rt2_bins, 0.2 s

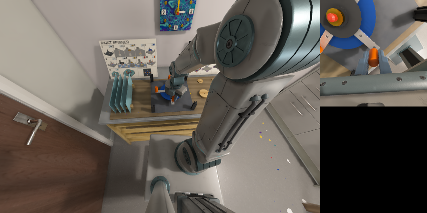R 383 89 114, 0 0 -100, -57 -82 0, 19. Base. Camera -9 154 661, 51 3 -86, 5 -100 0

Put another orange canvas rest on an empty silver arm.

0 127 127 118 130 130 128 232 128 128 128
